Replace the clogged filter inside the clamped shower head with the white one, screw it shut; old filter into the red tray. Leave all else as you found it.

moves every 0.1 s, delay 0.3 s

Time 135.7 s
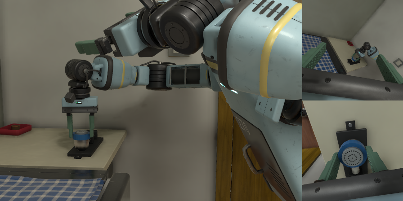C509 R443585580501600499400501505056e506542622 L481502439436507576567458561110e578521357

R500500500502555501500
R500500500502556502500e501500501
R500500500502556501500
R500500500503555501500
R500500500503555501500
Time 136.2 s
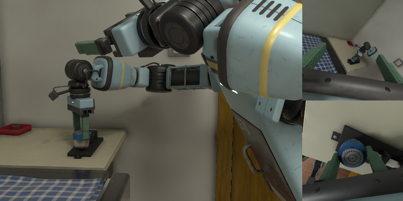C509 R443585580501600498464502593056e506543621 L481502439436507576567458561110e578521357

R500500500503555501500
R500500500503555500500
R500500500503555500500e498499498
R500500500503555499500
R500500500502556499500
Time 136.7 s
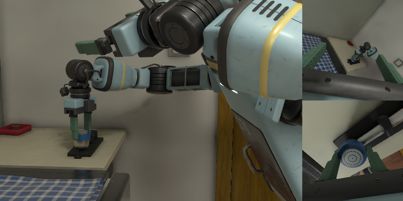C509 R443585580500600498563502578056e507545621 L481502439436507576567458561110e578521357

R500500500502556499500
R500500500501555499500
R500500500501547499500
R500500500501538499500
R500500500500522499500
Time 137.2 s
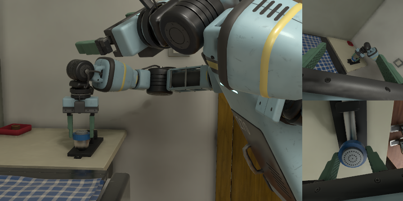C509 R443585580499600499600501496056e507546621 L481502439436507576567458561110e578521357

hold
hold
R500500500500500499500
R500500500500500499510
R500500500500498499508
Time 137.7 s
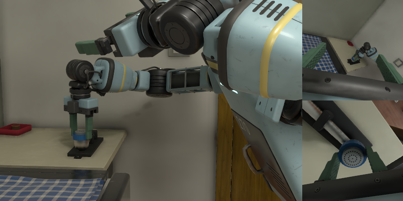C509 R443585580499600500582501443056e506547621 L481502439436507576567458561110e578521357

R500500500500493499500
R500500500500482499500e499495500
R501500500500470499500
R500500500500458499500
R500500500500449499500
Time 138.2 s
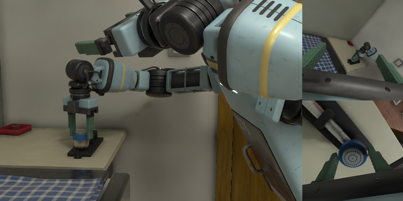C509 R443585580500600500589500455064e506546620 L481502439436507576567458561110e578521357

R500499500500446499500
R500500500500445500500
R500500500499445500500
R500500500500445499500
R500500500500445499500
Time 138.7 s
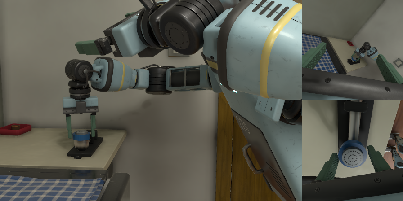C509 R443585580500600501594500533064e506545621 L481502439436507576567458561110e578521357

R500500500500445499500
R500500500500446499500
R500500500499446500500
R500500500499446500500
R500500500500446499500
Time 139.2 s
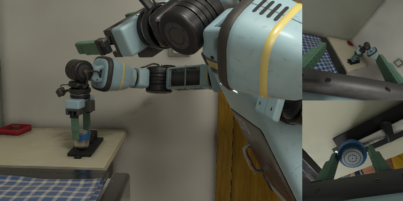C509 R443585580500600501520499598064e506544621 L481502439436507576567458561110e578521357

R500500500500445499500
R500500500500445499500
R500500500500445499500
R500500500500445499500e500495501
R500500500499445500500
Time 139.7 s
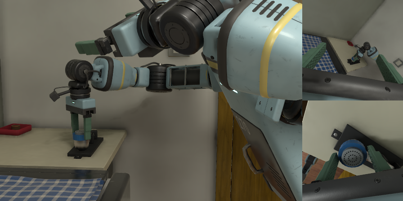C509 R443585580500600500427500568064e506543621 L481502439436507576567458561110e578521357

R500499500499446500500
R500500500500445499500
R500500500500445499500
R500500500500446499500
R500500501500446499500
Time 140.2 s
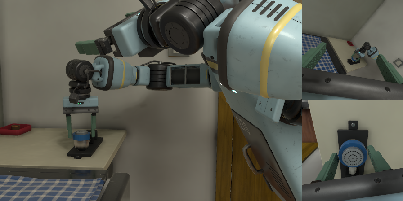C509 R443585580500600500404500472064e507542622 L481502439436507576567458561110e578521357

R500500500500446499500
R500500500500447499500
R500500500500453500500
R500500500500462500474
R500500500500477499500
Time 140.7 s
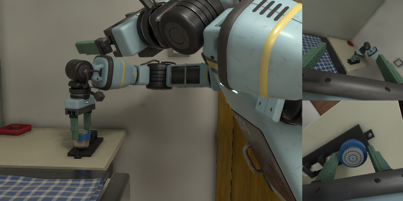C509 R443585580500600500473500404064e506541622 L481502439436507576567458561110e578521357

hold
R500500500500510500500
R500500500500527500500
R500500500500541500500e500498500
R500500500500548501500
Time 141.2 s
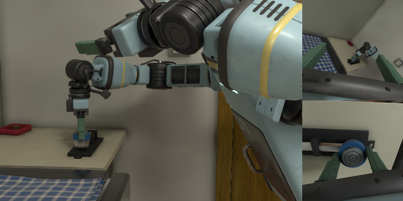C509 R443585580500600501518500402055e506541622 L481502439436507576567458561110e578521357

R500500500500551501500
R500500500500552501500
R500500500501552502500
R500500500501552502500
R500500501501552501500
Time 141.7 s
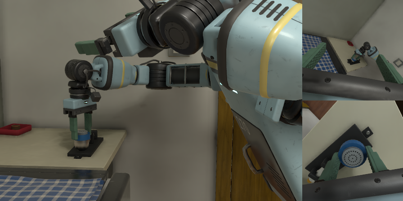C509 R443585580501600500441500420055e506541622 L481502439436507576567458561110e578521357

R500500501501552501500e501500501
R500500501501553502500
R500500501502553501500
R500500501502552501500
R500500501502552501500
